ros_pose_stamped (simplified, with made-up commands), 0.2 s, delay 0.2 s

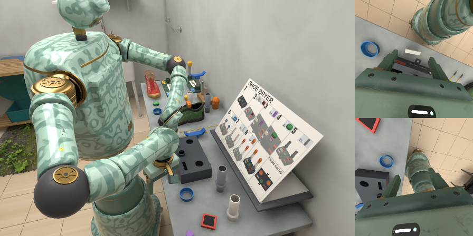R 318 -267 163, -13 4 -99, -72 -69 7, 74. L 306 -76 102, -17 -8 -98, -47 88 1, 80. Base. Camera 443 -743 772, -9 82 -57, 100 8 -5
right_pose: {position: {x: 0.3176, y: -0.2672, z: 0.1626}, orientation: {x: 0.916, y: -0.396, z: -0.069, w: 0.008}}
right_gripper: {position: 0.0739}
left_pose: {position: {x: 0.3060, y: -0.0756, z: 0.1019}, orientation: {x: 0.241, y: -0.966, z: 0.019, w: 0.094}}
left_gripper: {position: 0.0801}
base: {forward: 0.0000, left: 0.0000, turn_left: 0.000}

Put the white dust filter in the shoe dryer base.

right_pose: {position: {x: 0.3679, y: -0.2863, z: 0.1713}, orientation: {x: 0.849, y: -0.528, z: -0.031, w: 0.003}}
left_pose: {position: {x: 0.3026, y: -0.0828, z: 0.0825}, orientation: {x: 0.239, y: -0.966, z: 0.023, w: 0.095}}
base: {forward: 0.0000, left: -0.0001, turn_left: 0.000}
